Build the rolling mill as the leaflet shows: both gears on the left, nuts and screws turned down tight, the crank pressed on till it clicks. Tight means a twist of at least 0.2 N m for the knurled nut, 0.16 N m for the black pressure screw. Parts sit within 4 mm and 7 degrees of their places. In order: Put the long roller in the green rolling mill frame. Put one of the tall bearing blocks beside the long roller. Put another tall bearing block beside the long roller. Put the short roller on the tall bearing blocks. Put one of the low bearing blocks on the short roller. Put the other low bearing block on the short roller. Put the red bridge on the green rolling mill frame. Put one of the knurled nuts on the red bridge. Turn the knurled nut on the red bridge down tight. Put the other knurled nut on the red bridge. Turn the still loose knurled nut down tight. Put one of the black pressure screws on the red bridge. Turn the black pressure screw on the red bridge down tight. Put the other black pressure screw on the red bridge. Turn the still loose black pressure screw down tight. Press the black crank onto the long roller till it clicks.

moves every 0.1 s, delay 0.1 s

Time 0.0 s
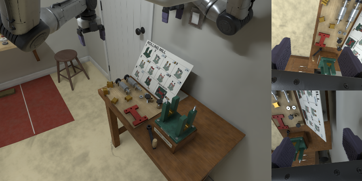C542 R549578483500600500581500558094e599556424 L446590441500600500581500558094e422542363

hold
B502500501
B508500504
B516500509
B524500514
B532499518
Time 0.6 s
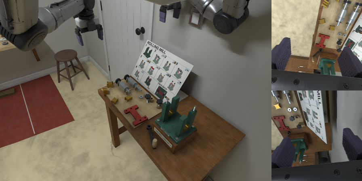C542 R542578488500600500580500560094e594556430 L441590443500600500580500560094e418542365

B539499522
B546499526
B553497529
B558495532
B563494535
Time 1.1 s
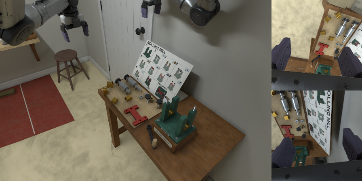C542 R515578510500600500574500568094e571556456 L418590456500600500574500568094e403542375

B567492537
B570489539
B572487540
B573485541
B573483541
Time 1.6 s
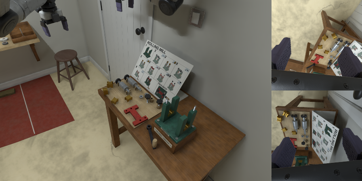C542 R473578539500600500563500577094e537556494 L385590472500600500563500577094e381542390

B572481541
B570479540
B566478538
B561478536
B557478534
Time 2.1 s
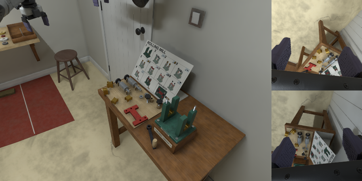C542 R432578566500600500552500585094e502556531 L354590487500600500552500585094e362542406

B552478531
B546479528
B539481525
B532484521
B525487516
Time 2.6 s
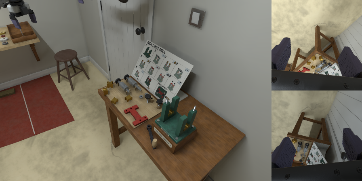C542 R404578583500600500543500590094e477556554 L334590496500600500543500590094e350542416

B518490511
B511493507
hold
hold
hold
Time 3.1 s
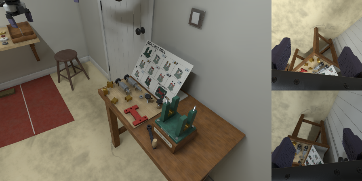C542 R398578586500600500541500591094e471556560 L330590499500600500541500591094e348542419

hold
hold
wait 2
R500503500e500503500 L500503500e500503500
R500509500e500509500 L500509500e500509500
R500516500e500516500 L500516500e500516500
